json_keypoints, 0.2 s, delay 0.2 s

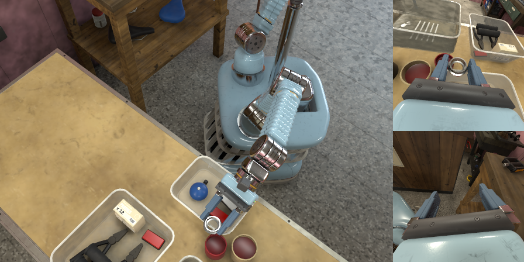R 340 -270 937, 70 56 -45, 71 -59 38, 94. L 296 740 1014, 64 63 -45, 70 -71 0, 47. Camera 345 1036 1961, -2 -51 -86, -100 4 -1
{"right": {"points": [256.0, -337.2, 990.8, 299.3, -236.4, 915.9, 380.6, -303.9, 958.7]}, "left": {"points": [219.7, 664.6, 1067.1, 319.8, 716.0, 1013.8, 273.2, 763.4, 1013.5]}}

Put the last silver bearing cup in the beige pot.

{"left": {"points": [165.4, 699.5, 1061.8, 256.8, 763.5, 1009.5, 213.4, 800.5, 1009.8]}}
